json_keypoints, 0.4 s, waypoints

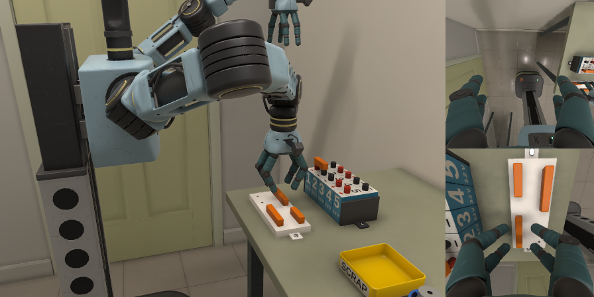R 386 -226 62, 0 0 -100, -100 2 0, 34, tips 19 -25 131, 19 25 131, -19 25 131, -19 -24 131. L 549 152 361, 0 0 -100, 0 -100 0, 112, tips 19 66 131, 19 -66 131, -19 -66 131, -19 66 131. Base. Camera 55 -945 434, 24 91 -34, 96 -26 -2
{"right": {"points": [385.6, -226.2, 182.5, 412.3, -226.7, 62.4, 358.7, -225.8, 62.5], "thumb": [18.7, -24.6, 130.9], "index": [18.6, 25.2, 130.9], "middle": [-18.6, 25.5, 131.0], "ring": [-18.6, -24.4, 131.0]}, "left": {"points": [549.5, 151.4, 480.6, 549.3, 85.7, 360.5, 549.3, 217.4, 360.7], "thumb": [18.6, 66.1, 131.0], "index": [18.6, -66.1, 131.0], "middle": [-18.6, -66.1, 131.0], "ring": [-18.6, 66.1, 131.0]}, "base": [0.0, 0.0, 0.000]}

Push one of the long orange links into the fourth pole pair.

{"right": {"points": [387.0, -226.8, 155.4, 408.6, -227.1, 35.4, 365.3, -226.5, 35.4], "thumb": [18.7, -17.9, 130.9], "index": [18.6, 19.8, 130.9], "middle": [-18.6, 18.7, 131.0], "ring": [-18.6, -17.8, 131.1]}, "left": {"points": [549.1, 151.4, 480.4, 549.1, 85.7, 360.4, 549.0, 217.4, 360.5]}, "base": [0.1, -0.4, 0.001]}
